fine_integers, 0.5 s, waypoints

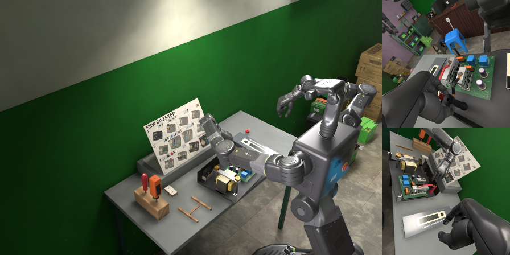R 370 -300 271, 0 0 -100, 71 71 0, 7, tips 15 31 124, 15 62 125, 6 43 74, -10 40 66, -21 39 60. L 517 15 111, -1 -1 -100, 61 79 -1, 10, tips 16 -30 124, 15 -65 125, 7 -44 63, -10 -42 56, -22 -41 51. Base. Camera -476 1252 1375, 59 -57 -57, -70 -71 -1
36957,-29955,27148,-11993,-29001,28,677,1524,3117,12443,1535,6241,12514,620,4348,7426,-1011,4027,6599,-2124,3934,5980,51694,1507,11138,-10193,-29676,161,980,1639,-2962,12419,1504,-6456,12500,683,-4428,6294,-1037,-4220,5618,-2197,-4138,5083,0,0,0

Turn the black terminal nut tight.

36898,-29878,27183,-11901,-29014,8,717,1527,3083,12440,1528,6267,12511,608,4355,7442,-1022,4089,6544,-2174,3916,5900,51714,1509,11233,-10227,-29649,81,0,1582,-4371,12003,1739,-4993,12051,683,-4453,6286,-1075,-4251,5595,-2132,-4072,5117,-28,-3,-3
